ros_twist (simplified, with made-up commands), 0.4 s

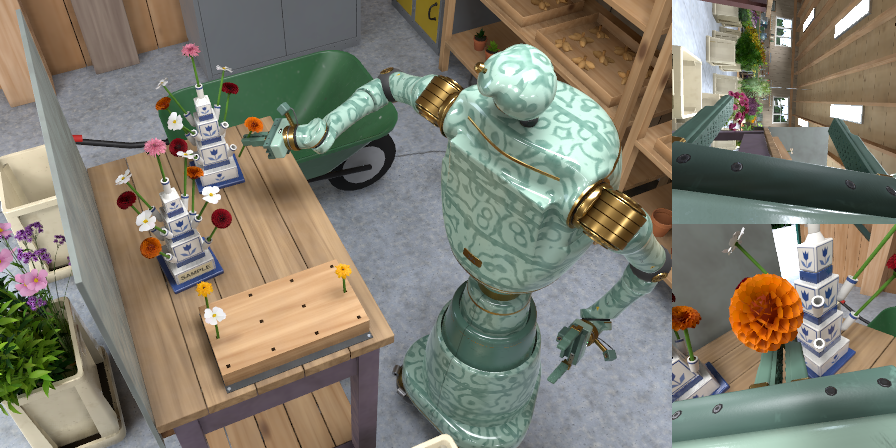R 374 -627 1081, 59 -77 -25, -79 -61 2, 5. L 80 264 783, 97 15 17, -15 -13 98, 110. Base. Camera 1033 645 2330, -39 -53 -75, -78 62 -3

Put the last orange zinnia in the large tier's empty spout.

right_twist: {linear: {x: -0.042, y: -0.094, z: -0.022}, angular: {x: -0.05, y: -0.08, z: -0.24}}
right_gripper: {position: 0.007}
left_twist: {linear: {x: 0.000, y: 0.000, z: 0.000}, angular: {x: 0.00, y: 0.00, z: 0.00}}
left_gripper: {position: 0.110}
cmd_vel: {linear: {x: 0.000, y: 0.000}, angular: {z: 0.000}}
